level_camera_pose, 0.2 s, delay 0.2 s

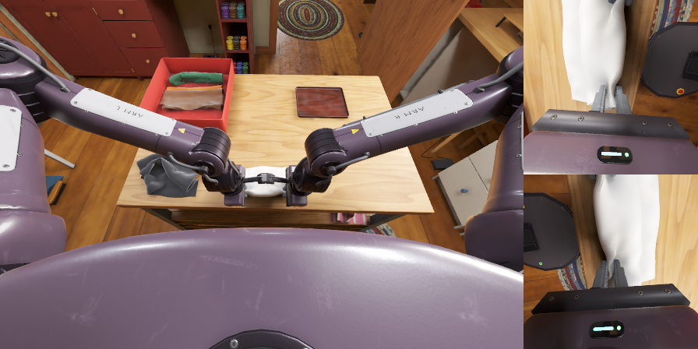R 82 574 237, -14 96 23, 1 -23 97, 11. L -60 573 238, 14 96 23, 0 23 -97, 17. Base. Head 0 63. Camera 603, 0 89 46, 100 0 0
R520644309486596523501477597011 L485643309514596523500523403017 B500500500 E500500

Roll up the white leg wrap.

R521640309486599502501498600008 L485640309513599502500502400011
